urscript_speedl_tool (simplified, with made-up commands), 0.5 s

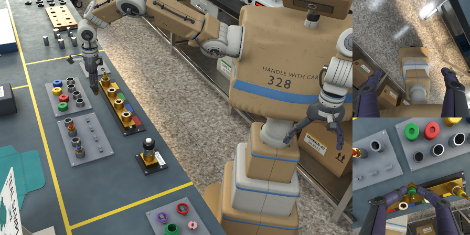R -293 728 1081, 0 100 0, -9 0 100, 16, tips 0 -15 146, 0 18 146. L 420 635 693, 0 100 0, -99 0 15, 126, tips 0 75 146, 0 -74 147. Base. Camera 828, 2 63 78, 100 -4 0

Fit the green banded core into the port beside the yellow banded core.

right: speedl(in_tool([-0.104, 0.098, -0.002, 0.00, 0.02, -1.96]), a=5)
right: rq_move(253)
right: set_thumb([0.000, 0.000, 0.000])
right: set_index([0.000, 0.000, 0.000])
left: speedl(in_tool([0.000, 0.000, 0.000, 0.00, 0.00, 0.00]), a=5)
left: rq_move(0)
left: set_thumb([0.000, 0.000, 0.000])
left: set_index([0.000, 0.000, 0.000])
set_base([0.000, 0.000, 0.000])
